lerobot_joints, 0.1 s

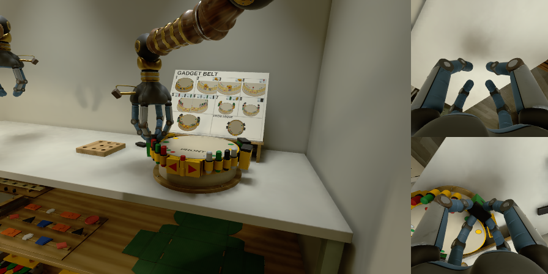R joints 64 57 -115 111 49 -84 52, 527 -246 116, 0 -4 -100, 100 8 -1, 48, tips 0 -34 177, 24 0 179, -1 34 178, -22 0 179. L joints 12 27 20 90 -10 -115 56, 640 519 216, 0 0 -100, 0 -100 0, 50, tips 0 35 179, 34 0 178, 0 -35 179, -35 0 179. Torso joints 613. Base. Camera -138 -578 303, 95 21 -25, 23 -97 4
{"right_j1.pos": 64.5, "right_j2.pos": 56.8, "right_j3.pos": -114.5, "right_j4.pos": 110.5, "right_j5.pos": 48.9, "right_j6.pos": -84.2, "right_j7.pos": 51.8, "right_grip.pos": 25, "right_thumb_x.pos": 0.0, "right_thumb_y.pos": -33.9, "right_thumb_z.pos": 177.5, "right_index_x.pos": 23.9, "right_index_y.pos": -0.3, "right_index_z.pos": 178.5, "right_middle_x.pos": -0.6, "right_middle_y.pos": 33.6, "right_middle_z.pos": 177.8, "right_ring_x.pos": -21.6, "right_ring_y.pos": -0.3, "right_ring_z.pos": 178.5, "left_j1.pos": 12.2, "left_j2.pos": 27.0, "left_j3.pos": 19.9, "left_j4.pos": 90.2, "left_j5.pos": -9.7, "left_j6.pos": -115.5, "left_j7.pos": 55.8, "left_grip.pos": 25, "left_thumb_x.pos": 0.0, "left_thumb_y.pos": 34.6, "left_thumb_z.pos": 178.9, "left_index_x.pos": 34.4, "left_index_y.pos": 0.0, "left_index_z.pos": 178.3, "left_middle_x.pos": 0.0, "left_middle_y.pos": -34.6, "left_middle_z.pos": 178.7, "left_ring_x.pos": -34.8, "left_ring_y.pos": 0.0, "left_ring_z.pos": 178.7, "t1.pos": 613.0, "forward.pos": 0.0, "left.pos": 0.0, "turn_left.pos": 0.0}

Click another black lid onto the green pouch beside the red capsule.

{"right_j1.pos": 64.3, "right_j2.pos": 56.4, "right_j3.pos": -114.9, "right_j4.pos": 109.5, "right_j5.pos": 48.6, "right_j6.pos": -83.5, "right_j7.pos": 51.4, "right_grip.pos": 17, "right_thumb_x.pos": -1.0, "right_thumb_y.pos": -20.0, "right_thumb_z.pos": 170.9, "right_index_x.pos": 1.4, "right_index_y.pos": -1.2, "right_index_z.pos": 166.5, "right_middle_x.pos": 0.0, "right_middle_y.pos": 13.7, "right_middle_z.pos": 168.3, "right_ring_x.pos": -2.2, "right_ring_y.pos": 0.8, "right_ring_z.pos": 168.3, "left_j1.pos": 12.2, "left_j2.pos": 27.1, "left_j3.pos": 19.8, "left_j4.pos": 90.0, "left_j5.pos": -9.8, "left_j6.pos": -115.4, "left_j7.pos": 55.8, "left_grip.pos": 26, "left_thumb_x.pos": 0.0, "left_thumb_y.pos": 34.6, "left_thumb_z.pos": 178.9, "left_index_x.pos": 34.7, "left_index_y.pos": 0.0, "left_index_z.pos": 178.5, "left_middle_x.pos": 0.0, "left_middle_y.pos": -34.9, "left_middle_z.pos": 178.4, "left_ring_x.pos": -35.1, "left_ring_y.pos": 0.0, "left_ring_z.pos": 178.5, "t1.pos": 612.5, "forward.pos": 0.0, "left.pos": 0.0, "turn_left.pos": 0.0}
